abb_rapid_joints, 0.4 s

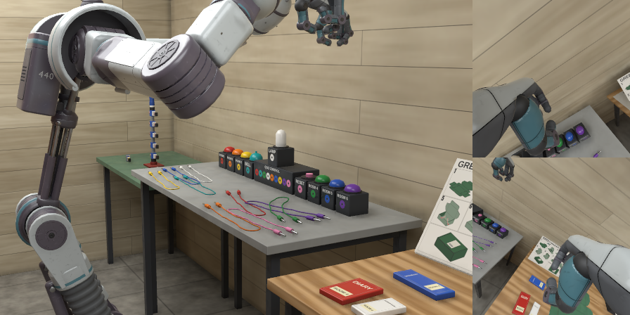R joints 7 82 50 120 88 -99 24, 453 -525 591, 0 0 -100, 100 0 0, 10, tips 24 37 133, 26 80 135, 9 54 93. L joints 99 8 -52 77 43 -104 49, 815 -82 569, 0 0 -100, -100 0 0, 10, tips 24 -37 133, 26 -80 135, 8 -55 93. Torso joints 541. Base. Camera -356 -1677 553, 45 88 -17, 89 -46 -1
T_ROB_R: MoveAbsJ [7.4,81.8,49.7,119.7,88.2,-98.8,23.7], vmax, fine, tool0;
T_ROB_R: g_MoveTo 9.8;
T_ROB_R: Set_thumb [24.2,36.8,133.0];
T_ROB_R: Set_index [26.3,79.6,135.3];
T_ROB_R: Set_middle [8.8,54.4,93.1];
T_ROB_L: MoveAbsJ [99.4,8.2,-52.5,77.5,42.6,-103.8,49.1], vmax, fine, tool0;
T_ROB_L: g_MoveTo 10.1;
T_ROB_L: Set_thumb [24.0,-36.7,132.9];
T_ROB_L: Set_index [26.0,-79.7,134.9];
T_ROB_L: Set_middle [8.4,-54.7,93.1];
Set_torso [541.0];
Set_base [0.0,0.0,0.0];

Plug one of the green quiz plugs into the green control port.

T_ROB_R: MoveAbsJ [7.4,81.9,49.6,119.7,88.2,-98.7,23.8], vmax, fine, tool0;
T_ROB_R: g_MoveTo 9.6;
T_ROB_R: Set_thumb [24.3,36.6,133.1];
T_ROB_R: Set_index [26.4,79.5,135.1];
T_ROB_R: Set_middle [8.6,54.0,92.9];
T_ROB_L: MoveAbsJ [98.6,9.6,-53.4,79.4,43.6,-102.8,50.6], vmax, fine, tool0;
T_ROB_L: g_MoveTo 10.4;
T_ROB_L: Set_thumb [24.2,-37.2,133.1];
T_ROB_L: Set_index [25.5,-79.8,134.9];
T_ROB_L: Set_middle [8.3,-54.7,93.2];
Set_base [0.1,0.1,0.0];
